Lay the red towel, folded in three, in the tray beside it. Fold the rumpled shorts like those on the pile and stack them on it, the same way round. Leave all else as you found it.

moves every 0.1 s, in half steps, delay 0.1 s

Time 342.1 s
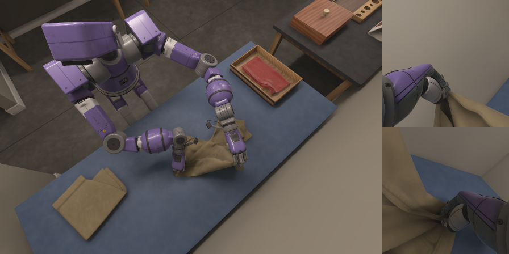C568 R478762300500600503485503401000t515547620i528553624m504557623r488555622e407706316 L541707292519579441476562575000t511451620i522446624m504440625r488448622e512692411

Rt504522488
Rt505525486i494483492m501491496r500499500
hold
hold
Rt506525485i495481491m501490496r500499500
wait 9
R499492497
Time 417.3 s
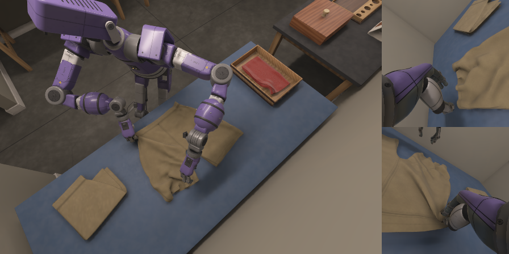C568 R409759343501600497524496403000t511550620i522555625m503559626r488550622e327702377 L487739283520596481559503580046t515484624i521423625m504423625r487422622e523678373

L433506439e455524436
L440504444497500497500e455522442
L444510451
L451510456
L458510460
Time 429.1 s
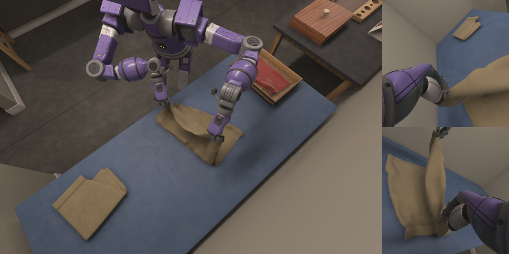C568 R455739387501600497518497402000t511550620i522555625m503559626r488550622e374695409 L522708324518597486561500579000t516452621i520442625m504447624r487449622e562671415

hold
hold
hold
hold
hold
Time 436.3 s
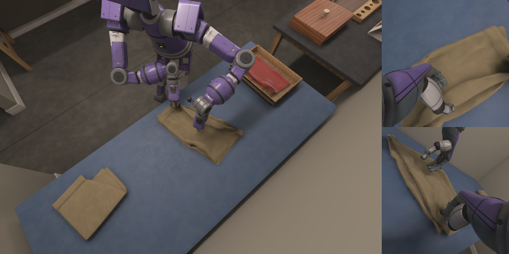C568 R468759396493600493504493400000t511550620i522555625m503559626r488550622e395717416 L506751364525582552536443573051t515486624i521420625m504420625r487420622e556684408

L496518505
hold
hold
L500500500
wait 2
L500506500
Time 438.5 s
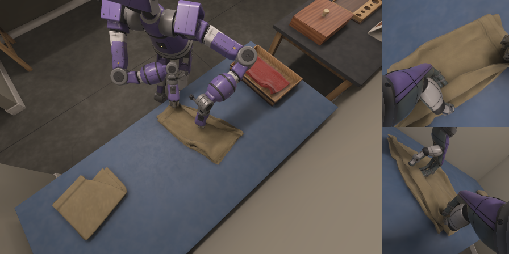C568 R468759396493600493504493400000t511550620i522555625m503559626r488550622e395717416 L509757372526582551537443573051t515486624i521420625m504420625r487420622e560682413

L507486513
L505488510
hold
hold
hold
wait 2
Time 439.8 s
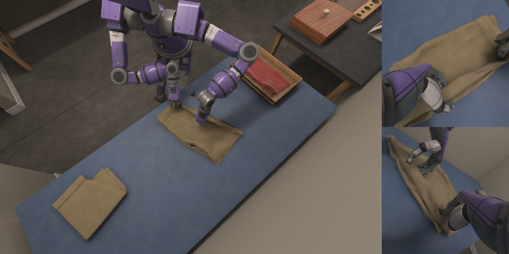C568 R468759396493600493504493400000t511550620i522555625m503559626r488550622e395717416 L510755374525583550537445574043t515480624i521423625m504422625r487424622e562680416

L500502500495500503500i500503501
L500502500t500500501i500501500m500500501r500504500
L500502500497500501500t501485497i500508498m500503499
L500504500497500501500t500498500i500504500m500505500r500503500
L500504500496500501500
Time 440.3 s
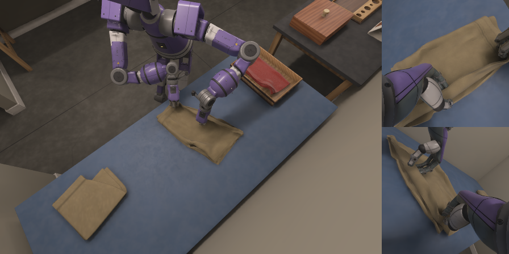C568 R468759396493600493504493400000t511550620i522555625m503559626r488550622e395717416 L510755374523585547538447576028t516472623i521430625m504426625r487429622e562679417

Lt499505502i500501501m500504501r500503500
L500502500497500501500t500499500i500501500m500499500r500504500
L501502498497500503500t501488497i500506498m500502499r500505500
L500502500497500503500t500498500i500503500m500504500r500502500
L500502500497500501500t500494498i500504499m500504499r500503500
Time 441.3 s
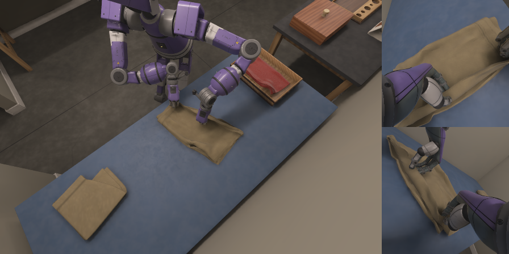C568 R468759396493600493504493400000t511550620i522555625m503559626r488550622e395717416 L510757373521588542540453579015t515468624i521438625m504437625r487438622e563678418

L499502497496500501500t501489497i500507498m500503499r500505500
L499502496496500501500t503474490i500515495m500508497r500505500
L499502497497500501500t505465481i499520491m501511495
L499502497497498501500t504471484
L500502500497500501500t504472484i499519492r500502500
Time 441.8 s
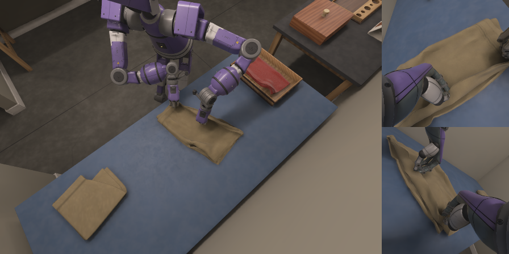C568 R468759396493600493504493400000t511550620i522555625m503559626r488550622e395717416 L509757372520590539540456580000t515457622i521444624m504445623r487445622e564678419

L500500500497500501500m500507497
L500500500t506471484i502520491m500508497
Li503521491r500501500
Lt506470483r500501500
Li501522490m501509496r500502500
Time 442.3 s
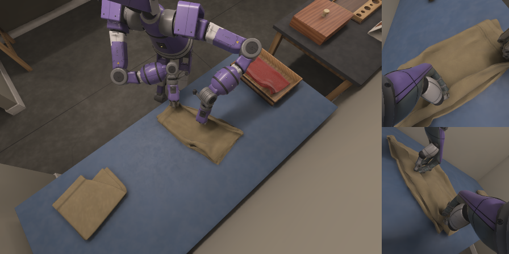C568 R468759396493600493504493400000t511550620i522555625m503559626r488550622e395717416 L509758372519591538540458581000t515456622i519443625m504446624r487447622e564678419

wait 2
Lm500510496
Lt504471483
hold
Li498522490r500501500
Lm501509495
Lt504471483
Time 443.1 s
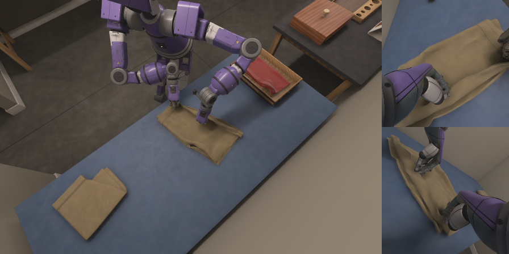C568 R468759396493600493504493400000t511550620i522555625m503559626r488550622e395717416 L509758372519591538540458581000t516454622i520444625m504447624r487449622e564678419

Li500523490
hold
L500496500497500501500
L502488501490500505500t505470483i500523489m500509495r500501500
L501480503485500508500
L501472503483500507500
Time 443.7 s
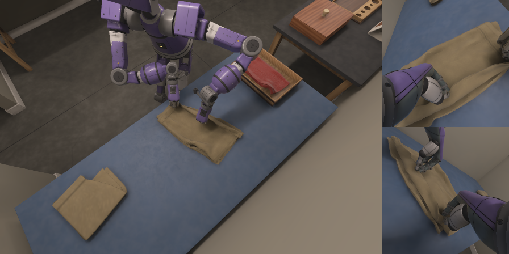C568 R468759396493600493504493400000t511550620i522555625m503559626r488550622e395717416 L509755372516593532542464584000t516454622i521444626m503447624r487450622e565675423

L500468500483500507500
L500466500482500509500
L501466498485500508500
L501466498485500508500
L499470497482500509500
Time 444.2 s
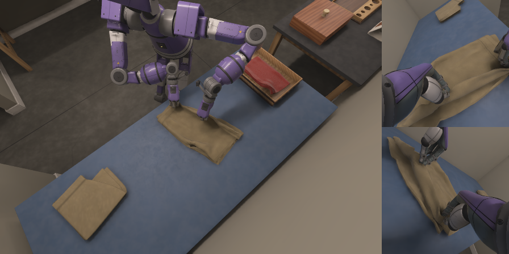C568 R468759396493600493504493400000t511550620i522555625m503559626r488550622e395717416 L509746371509598517544481588000t516454622i521444626m503447624r487451622e568666430

L501476498482500509500
L500486500487500507500
L500494500
hold
hold
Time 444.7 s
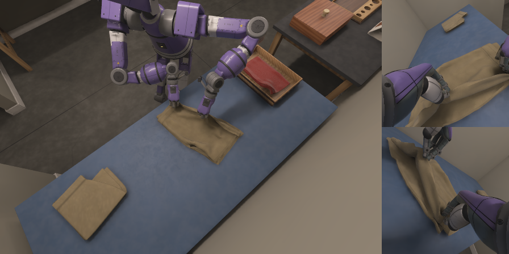C568 R468759396493600493504493400000t511550620i522555625m503559626r488550622e395717416 L509743371504600508545491589000t516454622i521444626m503447624r487451622e569662435

hold
hold
R497494495 L497488497495500503500
R494486492500502500500e496508505 L494476494491500503500
R491480489e495514511 L491466489488500505500
R488476486500504500500e491504503 L490460486490500505500
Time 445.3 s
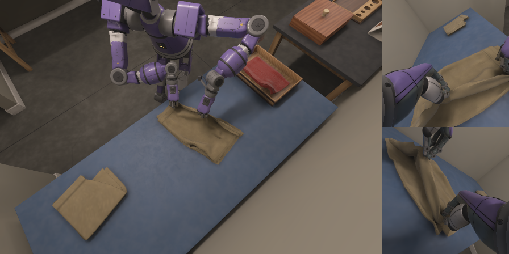C568 R467757394493600493504493400000t511550620i522555625m503559626r488550622e394718417 L507739369501600503545497589000t516454622i521444626m503447624r487451622e569661436

R485472481e489482488 L488460484492500504500
R484472478500502500500e486476483 L488464486495500503500
R482470478500504500500e485480487 L486466485495500503500
R479468479 L486464483
R481472480500504500500 L486466485495500503500
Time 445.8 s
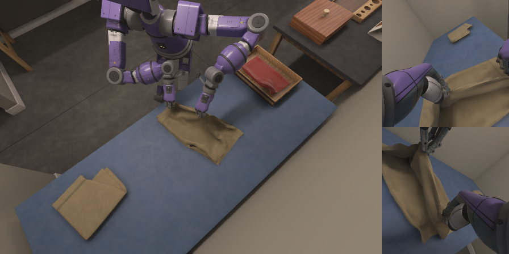C568 R463749389493600493501493400000t511550620i522555625m503559626r488550622e391714415 L504729365499600497545503589000t516454622i521444626m503447624r487451622e569660437

R483476480 L490472486
R486482485 L489478488497500501500
R489488488 L489480488497500501500
R492492491 L489484488497500501500
R494494494 L494490492497500501500
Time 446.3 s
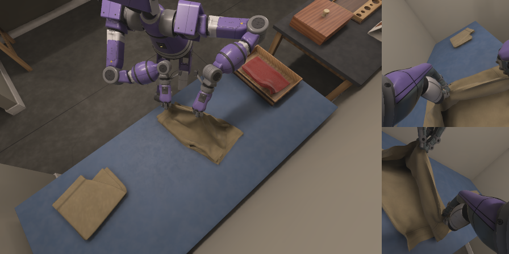C568 R459744385493600493499493400000t511550620i522555625m503559626r488550622e387711414 L501723362497600495545506589000t516454622i521444626m503447624r487451622e569662435

L497494497
hold
hold
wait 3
R503504503 L510510507498500499500e502500513
R506508508 L520524517496500501500
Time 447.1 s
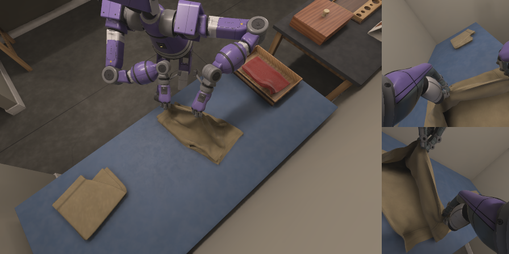C568 R458744385493600493499493400000t511550620i522555625m503559626r488550622e387711413 L500722361496600494545507589000t516454622i521444626m503447624r487451622e569662434

R509514511 L528534525495500503500
R510516514 L531542528497498503500
R510518514 L532548527497500503500
R510520514 L528550525496500501500
R511522512e511504504 L526552525496500501500
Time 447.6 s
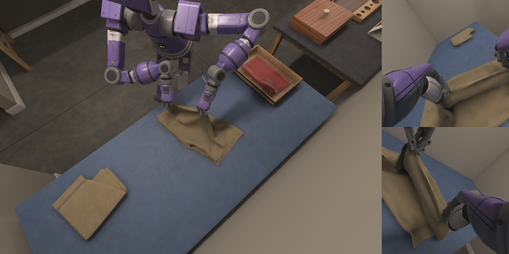C568 R460747388493600493499493400000t511550620i522555625m503559626r488550622e389714414 L507731367495599490544511589000t516454622i521444626m503447624r487451622e570658442

R511522512 L525552522495500503500
R511520512 L525550520
R510520514 L521548521497500501500
R509518511 L517544518496500501500
R510518509 L518540516496500501500
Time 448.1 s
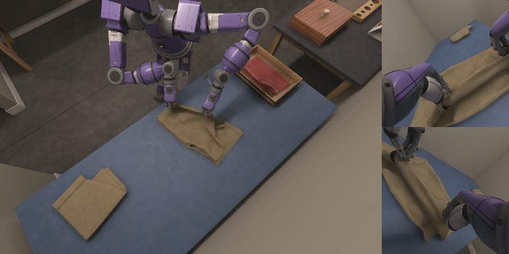C568 R464753391493600493499493400000t511550620i522555625m503559626r488550622e392716416 L514745373493599487544515588000t516454622i521444626m503447624r487451622e571661446

R508518509 L516538515497500501500
R508516507e509518513 L516538515497500501500
R508514507e510522516 L513534512497498501500
R506514506e508520515 L511528512497498501500
R503510505e506516514 L510522509496500501500
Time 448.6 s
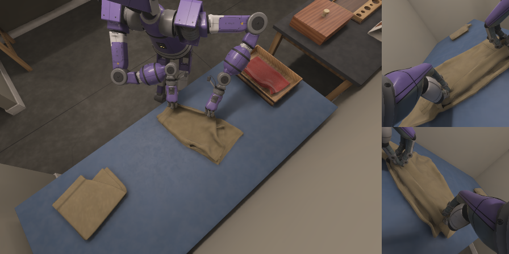C568 R466758393493600493499493400000t511550620i522555625m503559626r488550622e394720419 L518756377492598484544518588000t516454622i521444626m503447624r487451622e571667451

R501506503e504514514 L507514504
L504508501497500501500
R500502500
hold
hold
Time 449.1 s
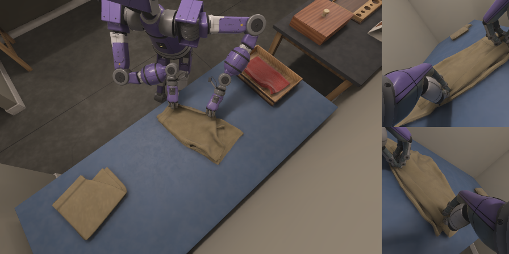C568 R467759394493600493499493400000t511550620i522555625m503559626r488550622e395723421 L519759378490598481544521587000t516454622i521444626m503447624r487451622e571671454

hold
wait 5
R503500497e505506506 L504502499503500499500
R508502494e510510509 L505502497505500497500
R511502493e512510510 L508504496508500496500
R508502494t509525485e510510509 L508504496508500496500
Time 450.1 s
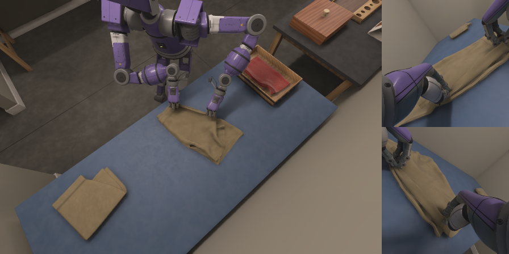C568 R468759393493600493499493400000t511550620i522555625m503559626r488550622e396724423 L520760378492598484544517588000t516454622i521444626m503447624r487451622e571669451

R504502499t507517491i498484493m501489495r500502500e508508507 L506504500505500497500t503479489i499518492m502506497r500498500
R503502503t505500500i499495497m501495497r500506500 L503504503504500499500t501496498i499507497m501500499r500494500
R502500507t504486504i499503500m501500499r500508500 L503502505505500497500t499510502i499498499m501495501r500490500
R501500509t505485504m501498499 L505502506t498510503i498499500m500496501r500494500
R503502509t506480504i499507500m501502499r500507500 L505502506503500499500t499516503i499494500m500491501r500492500
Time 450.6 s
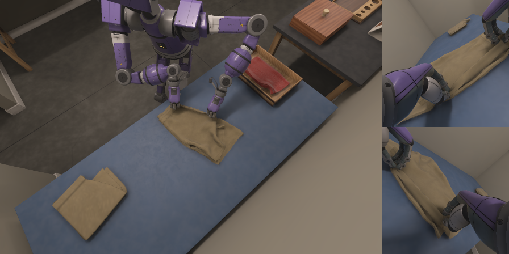C568 R469760394493600493499493400004t514539623i521558625m504559625r488558622e397726424 L521760379494599489544513589003t515461624i521443625m504443625r487442622e571667448

R504502508t503489502i499504500m501502500r500503500e507510513 L503500505504500499500t500507501i500497500m500497500r500497500
R502500507t500492500i500507500m500506500r500506500 L503500505t500508500i500493500m500494500r500493500
R500500508t499499500i500502500m500503500r500503500 L503500505503500499500t500500499i500499500m500499500r500498500
R501500509t499497500i500506500m500507500r500507500e504508508 L503500505503500497500t500505500i500494500m500494500r500494500
R501500509t499499500i500503500m500503500r500503500e507512513 L502500507t500501500i500498500m500498500r500498500
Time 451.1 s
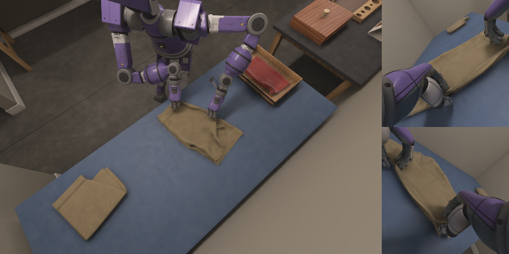C568 R470760396493600493499493400022t516528625i521565625m504565625r488565622e398728426 L522760380496600492544509589019t515470624i521436625m504436625r487435622e571665448

R503500509t499495500i500506500m500506500r500507500 L504500508503500499500t500507500i500493500m500493500r500493500
R505500512t500498500i500502500m500502500r500502500 L505500510504500499500t500502500i500498500m500498500r500498500
R508500515t500494500i500506500m500506500r500506500 L508502515504500499500t500507500i500494500m500494500r500494500
R513500519t500498500i500502500m500502500r500502500e517514518 L511502520503500499500t500502500i500499500m500499500r500499500
R516500522t500493500i500506500m500506500r500506500e523522528 L512502523t500507500i500494500m500494500r500494500
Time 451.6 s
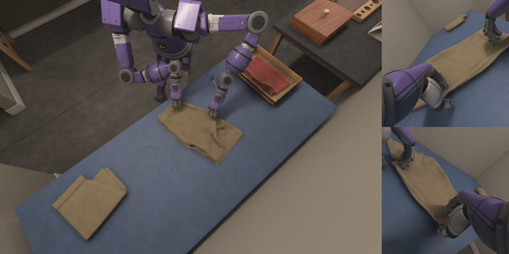C568 R471760399493600493499493400034t515523624i521572625m504572625r487572622e400729428 L524761383497600494545506589033t515477625i521429625m504429625r487429622e571663448

R516500524t500495500e523522532 L513500525503500499500i500495500m500495500r500495500
R516500522e523518528 L514500521
R515500519e522514524 L512500516
R512500516e519512520 L509500513
R510496514e516510517 L508496509
